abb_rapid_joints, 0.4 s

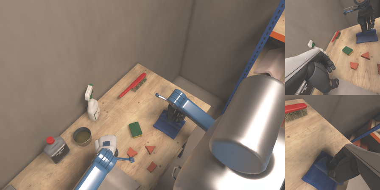R joints -13 12 3 123 -4 -109 83, 448 -363 63, -3 35 -94, 8 -93 -35, 1, tips 20 52 177, 29 76 178, 6 74 179, -18 70 173, -39 73 155. L joints 59 50 -89 129 34 -56 44, 532 74 194, 0 0 -100, -71 70 0, 37, tips 21 -37 177, 30 -96 179, 6 -95 178, -18 -96 172, -39 -99 155. Torso joints 674. Camera 123 358 1401, 35 -46 -82, -79 -62 1
T_ROB_R: MoveAbsJ [-12.7,12.4,3.5,123.3,-3.9,-109.1,83.0], vmax, fine, tool0;
T_ROB_R: g_MoveTo 1.2;
T_ROB_R: Set_thumb [20.0,52.0,177.0];
T_ROB_R: Set_index [29.0,75.6,178.5];
T_ROB_R: Set_middle [6.1,73.5,179.0];
T_ROB_R: Set_ring [-17.5,70.3,172.9];
T_ROB_R: Set_little [-39.0,72.5,154.8];
T_ROB_L: MoveAbsJ [58.5,50.3,-89.5,128.8,33.9,-55.6,44.5], vmax, fine, tool0;
T_ROB_L: g_MoveTo 36.6;
T_ROB_L: Set_thumb [21.4,-37.5,176.5];
T_ROB_L: Set_index [29.6,-95.7,178.5];
T_ROB_L: Set_middle [5.9,-95.2,177.9];
T_ROB_L: Set_ring [-17.6,-95.6,172.4];
T_ROB_L: Set_little [-39.2,-98.6,155.1];
Set_torso [673.5];

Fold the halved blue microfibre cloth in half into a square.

T_ROB_R: MoveAbsJ [-12.8,12.2,3.4,123.5,-3.9,-109.2,83.1], vmax, fine, tool0;
T_ROB_R: g_MoveTo 0.0;
T_ROB_R: Set_thumb [23.7,76.5,167.6];
T_ROB_R: Set_index [28.5,64.3,173.6];
T_ROB_R: Set_middle [6.1,68.0,175.0];
T_ROB_R: Set_ring [-18.0,74.3,173.4];
T_ROB_R: Set_little [-40.0,77.0,155.3];
T_ROB_L: g_MoveTo 37.0;
T_ROB_L: Set_thumb [21.3,-36.9,176.7];
T_ROB_L: Set_middle [5.8,-95.4,177.9];
T_ROB_L: Set_ring [-17.6,-95.7,172.4];
T_ROB_L: Set_little [-39.2,-98.6,155.0];
